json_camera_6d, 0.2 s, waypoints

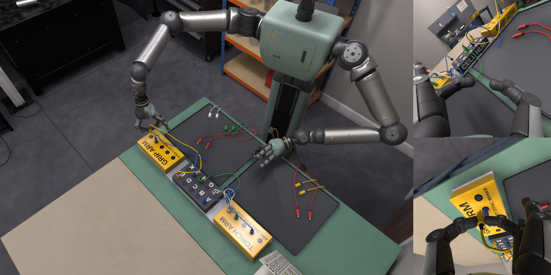R -264 -35 1469, 13 77 63, 92 -32 21, 8, tips 0 -15 128, 23 78 145, 0 10 131, -23 78 145. L 209 82 1411, -93 36 9, -1 -25 97, 23, tips 0 21 129, 23 -101 130, 0 -19 131, -23 -102 129. Base. Camera 1271, -1 -59 -81
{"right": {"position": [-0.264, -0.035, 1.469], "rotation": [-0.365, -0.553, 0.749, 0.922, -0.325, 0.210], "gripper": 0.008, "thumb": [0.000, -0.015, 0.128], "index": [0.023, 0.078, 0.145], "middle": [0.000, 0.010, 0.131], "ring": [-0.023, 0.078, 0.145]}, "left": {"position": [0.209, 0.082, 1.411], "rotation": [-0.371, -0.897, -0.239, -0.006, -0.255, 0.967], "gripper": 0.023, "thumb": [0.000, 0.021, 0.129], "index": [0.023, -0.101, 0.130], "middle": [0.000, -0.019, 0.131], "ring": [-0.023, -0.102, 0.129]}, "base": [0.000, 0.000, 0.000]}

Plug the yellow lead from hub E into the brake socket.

{"right": {"position": [-0.269, -0.024, 1.484], "rotation": [-0.339, -0.560, 0.756, 0.933, -0.300, 0.196], "gripper": 0.000, "thumb": [0.000, 0.002, 0.117], "index": [0.023, 0.079, 0.145], "middle": [0.000, -0.017, 0.109], "ring": [-0.023, 0.077, 0.145]}, "left": {"position": [0.210, 0.081, 1.411], "rotation": [-0.371, -0.899, -0.232, 0.002, -0.251, 0.968], "gripper": 0.023, "thumb": [0.000, 0.021, 0.129], "index": [0.023, -0.103, 0.129], "middle": [0.000, -0.020, 0.131], "ring": [-0.023, -0.102, 0.130]}, "base": [0.000, 0.000, 0.001]}
